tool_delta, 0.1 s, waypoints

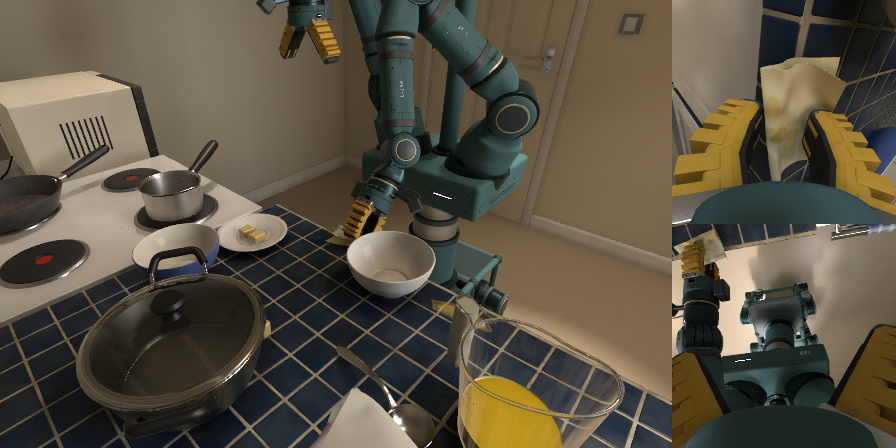R -58 121 847, 0 100 0, -72 0 70, 87. L 37 443 689, -46 75 -48, -52 -66 -54, 32. Camera 456, -1 51 86, 100 2 0

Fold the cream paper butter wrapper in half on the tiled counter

R500500500 L499505488495500500503
